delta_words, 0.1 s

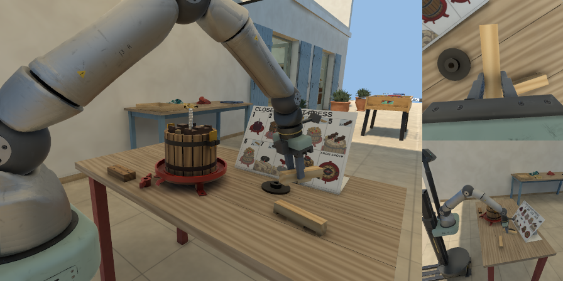R 253 254 667, 24 97 10, 38 0 -92, 29. Base. Camera 361, 0 23 97, 100 -1 0

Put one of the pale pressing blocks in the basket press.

R left 33 up 27 away 14 ccw 11 close 29
